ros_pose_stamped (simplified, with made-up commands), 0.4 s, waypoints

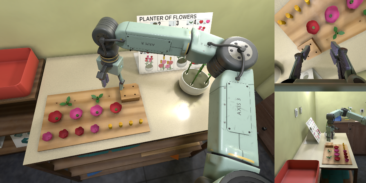R 617 326 125, 0 -1 -100, 22 98 -1, 63. Base. Camera 229 197 629, 59 3 -81, 13 -99 6
pose: {position: {x: 0.6166, y: 0.3259, z: 0.1254}, orientation: {x: -0.109, y: -0.994, z: 0.005, w: 0.001}}
gripper: {position: 0.0633}
base: {forward: 0.0000, left: 0.0000, turn_left: 0.000}

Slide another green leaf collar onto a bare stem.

pose: {position: {x: 0.5991, y: 0.4190, z: 0.0693}, orientation: {x: -0.091, y: -0.996, z: 0.001, w: 0.000}}
